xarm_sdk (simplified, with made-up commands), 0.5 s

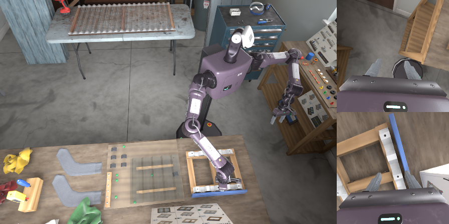R 593 -329 90, 7 18 -98, 80 -60 -5, 66. L 429 277 164, 24 -14 -96, -24 -97 8, 66. Base. Camera 734 -823 1404, -50 29 -82, 48 88 2
right.set_servo_cartesian([592.7, -328.6, 90.4, -176.9, -10.9, 52.5])
right.set_gripper_position(512)
left.set_servo_cartesian([429.1, 276.9, 163.8, 175.0, -15.2, -12.6])
left.set_gripper_position(507)
base.move(0.0, 0.0, 0.0)

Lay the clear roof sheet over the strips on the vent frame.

right.set_servo_cartesian([591.1, -299.2, 91.8, -172.5, -7.5, 32.8])
left.set_servo_cartesian([492.9, 180.0, 134.5, 171.7, -8.8, -6.6])
base.move(0.0, -0.1, 0.0)
